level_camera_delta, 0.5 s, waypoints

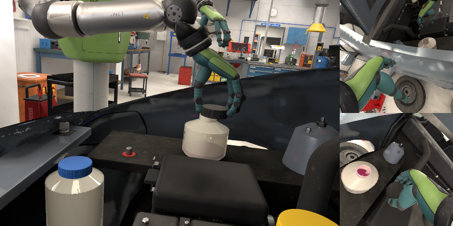R 113 132 572, -1 100 -1, 100 1 9, 51, tips 16 14 124, 21 79 125, 3 81 125, -12 75 121, -28 76 109. L 145 -20 997, 0 100 0, -65 0 76, 96, tips 15 12 123, 21 -106 124, 4 -106 125, -13 -107 122, -28 -104 102. Camera 1128, 2 26 97, 100 -9 0

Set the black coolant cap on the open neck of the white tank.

R508500605501416500485t501540488i499477495m501485497r501495499l500500500 L500500500
